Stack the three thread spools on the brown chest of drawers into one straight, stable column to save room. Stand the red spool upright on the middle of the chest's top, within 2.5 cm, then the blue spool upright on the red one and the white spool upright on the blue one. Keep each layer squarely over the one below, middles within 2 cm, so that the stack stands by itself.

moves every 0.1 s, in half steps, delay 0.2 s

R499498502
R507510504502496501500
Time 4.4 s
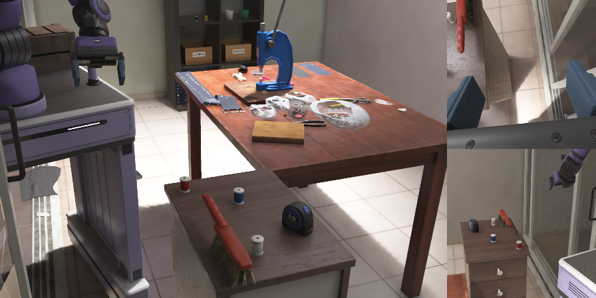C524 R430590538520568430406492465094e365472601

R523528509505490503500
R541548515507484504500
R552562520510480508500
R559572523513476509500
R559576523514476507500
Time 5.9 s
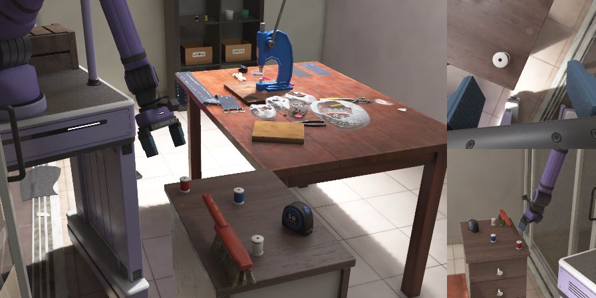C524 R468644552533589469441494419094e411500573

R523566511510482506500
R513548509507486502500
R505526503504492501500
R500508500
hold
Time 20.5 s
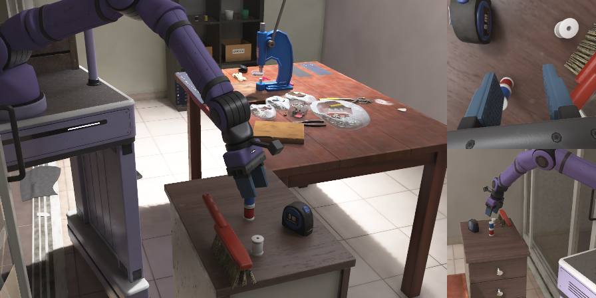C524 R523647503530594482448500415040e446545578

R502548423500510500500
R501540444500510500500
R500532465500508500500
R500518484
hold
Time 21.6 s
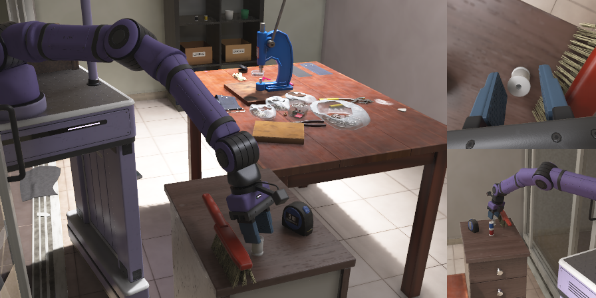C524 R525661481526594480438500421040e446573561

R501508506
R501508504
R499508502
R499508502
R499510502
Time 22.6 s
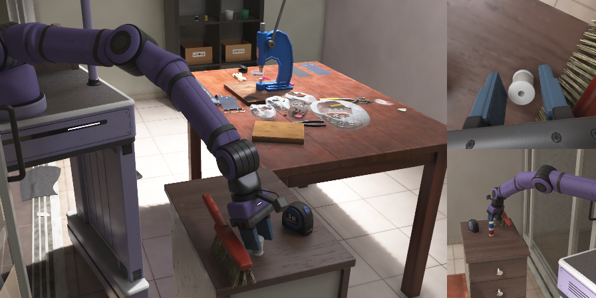C524 R525666482526594480439500421040e446576561

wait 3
R498496500500500500496
hold
hold
R498482509
R496464519
R496448536500496500500
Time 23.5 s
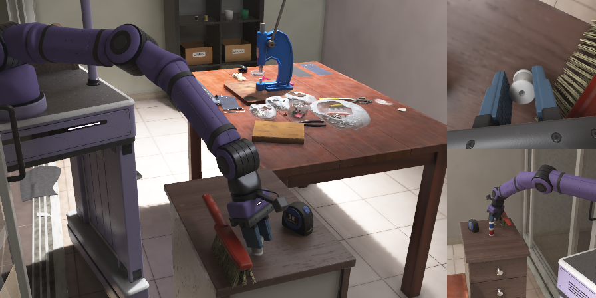C524 R525666483526595480438500421026e446576561

R494442551500494500500e503422538
R493438565500494500500e501414547
R493440574500494502500e500416553
R492446580500492502500
R492450580500492500500
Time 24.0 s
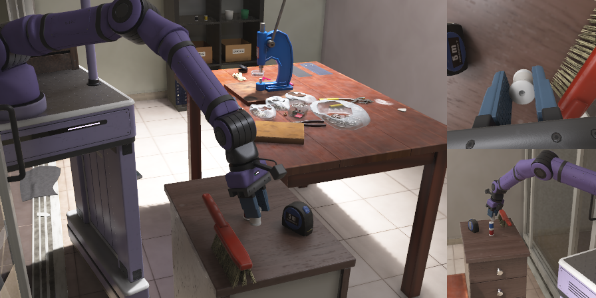C524 R524652495527594481442500419026e447558570

R493458576500494500500
R492470570500494500500
R494488553
R496502536
R496506517
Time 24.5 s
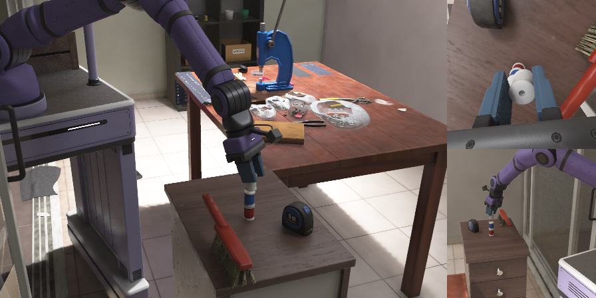C524 R522642515528594483447500415026e446540585

hold
hold
hold
R500508500
R500516500
R499516502
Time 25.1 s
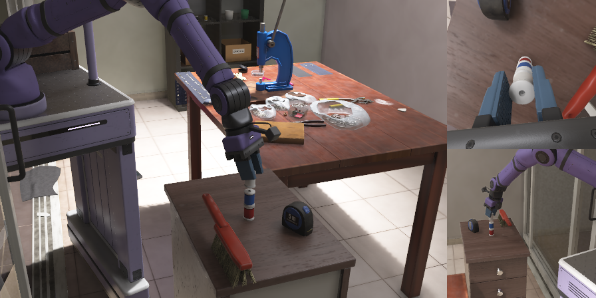C524 R522643518528594483447500415026e446538588

R499508502
R498502500
R498500500500500500532
hold
R498498500
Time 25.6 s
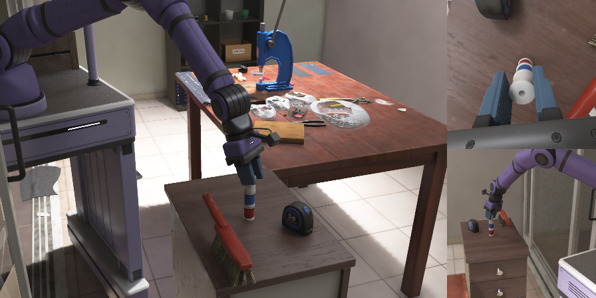C524 R522646518528594483447500415027e447540588

hold
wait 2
R497478503500500500536
R493458504
R488434509
R482422511
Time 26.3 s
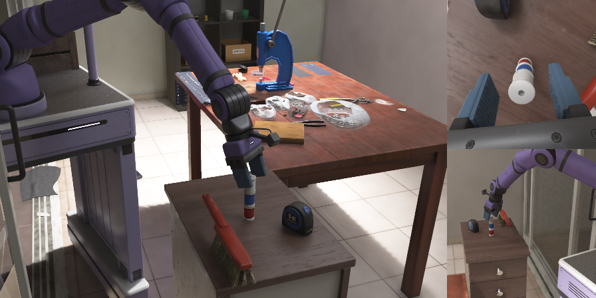C524 R522645518528595483447500415060e446540588

R479414513
R477420514
R480432513
R483452508
R491474506
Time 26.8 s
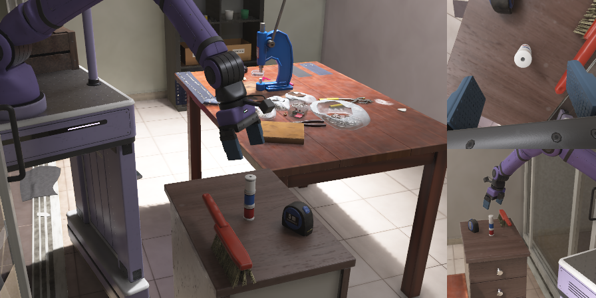C524 R518625521528594483447500415094e440525594

hold
R498496500
hold
hold
hold
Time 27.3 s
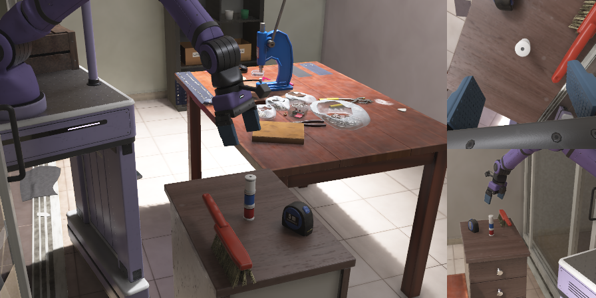C524 R516619522528595483447500415094e438521596

hold
hold
hold
hold
hold
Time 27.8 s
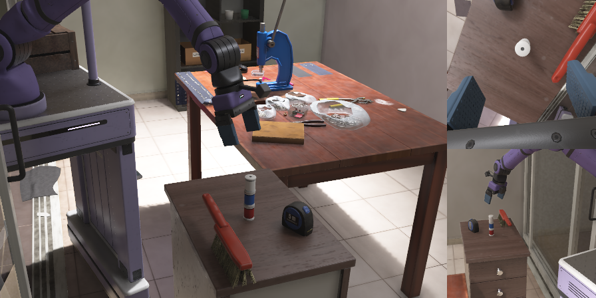C524 R516619522528595483447500415094e438521596

done
